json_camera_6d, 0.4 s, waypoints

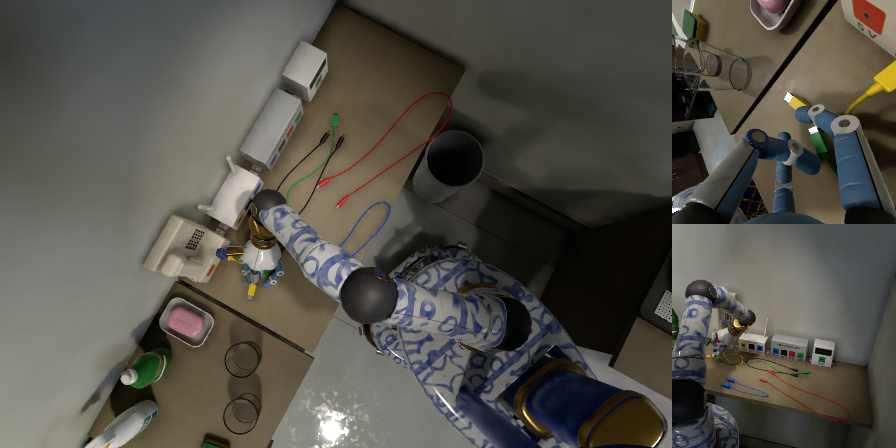R -191 144 1297, -20 72 67, 23 -63 74, 33, tips 0 28 103, 20 12 147, -20 12 147. Base. Camera 1360, -1 -11 -99
{"arm": {"position": [-0.191, 0.144, 1.297], "rotation": [-0.952, -0.304, 0.041, 0.232, -0.627, 0.744], "gripper": 0.033, "thumb": [0.000, 0.028, 0.103], "index": [0.020, 0.012, 0.147], "middle": [-0.020, 0.012, 0.147]}, "base": [0.000, 0.000, 0.000]}

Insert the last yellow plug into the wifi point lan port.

{"arm": {"position": [-0.210, 0.167, 1.326], "rotation": [-0.945, -0.325, 0.040, 0.270, -0.707, 0.654], "gripper": 0.033, "thumb": [0.000, 0.028, 0.103], "index": [0.020, 0.011, 0.147], "middle": [-0.020, 0.012, 0.147]}, "base": [0.000, 0.000, 0.000]}
